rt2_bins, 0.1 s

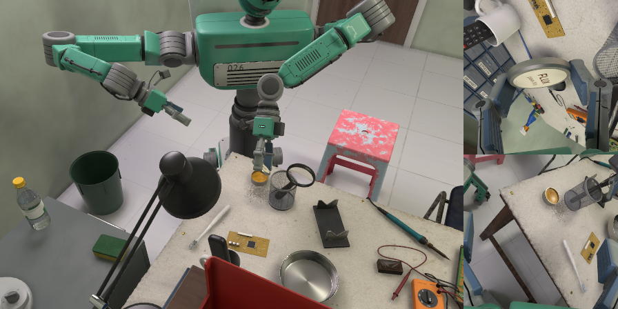R 358 -257 950, 10 79 -60, 90 18 39, 116. L 561 -53 923, 67 -16 -72, -57 51 -65, 60. Camera 1299 -233 1710, -71 9 -70, 11 99 1

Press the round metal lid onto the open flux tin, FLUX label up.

0 128 128 128 128 128 128 0 114 128 122 145 122 112 145
